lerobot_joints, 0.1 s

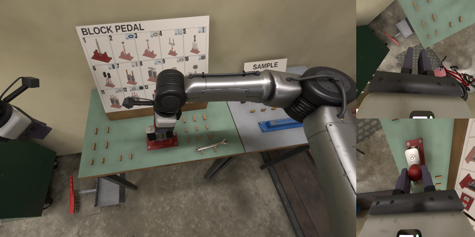R joints 89 22 -91 105 90 -75 -7, 470 14 143, 0 24 -97, 100 0 0, 28. L joints 109 69 -105 115 97 -80 5, 470 345 203, 13 -11 -98, -65 -76 0, 15. Torso joints 268. Base. Head -8 60. Camera 226 -10 601, 49 -7 -87, -14 -99 0
{"right_j1.pos": 88.9, "right_j2.pos": 22.1, "right_j3.pos": -91.1, "right_j4.pos": 105.0, "right_j5.pos": 90.4, "right_j6.pos": -74.9, "right_j7.pos": -7.5, "right_grip.pos": 30, "left_j1.pos": 109.3, "left_j2.pos": 69.1, "left_j3.pos": -105.4, "left_j4.pos": 115.1, "left_j5.pos": 96.5, "left_j6.pos": -79.6, "left_j7.pos": 4.9, "left_grip.pos": 16, "t1.pos": 268.4, "forward.pos": 0.0, "left.pos": 0.0, "turn_left.pos": 0.0, "pan.pos": -8.3, "tilt.pos": 60.1}

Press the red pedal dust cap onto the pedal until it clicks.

{"right_j1.pos": 89.0, "right_j2.pos": 22.1, "right_j3.pos": -91.1, "right_j4.pos": 105.0, "right_j5.pos": 90.4, "right_j6.pos": -75.1, "right_j7.pos": -7.4, "right_grip.pos": 0, "left_j1.pos": 109.3, "left_j2.pos": 69.1, "left_j3.pos": -105.4, "left_j4.pos": 115.0, "left_j5.pos": 96.5, "left_j6.pos": -79.5, "left_j7.pos": 4.9, "left_grip.pos": 16, "t1.pos": 268.8, "forward.pos": 0.0, "left.pos": 0.0, "turn_left.pos": 0.0, "pan.pos": -8.2, "tilt.pos": 60.1}
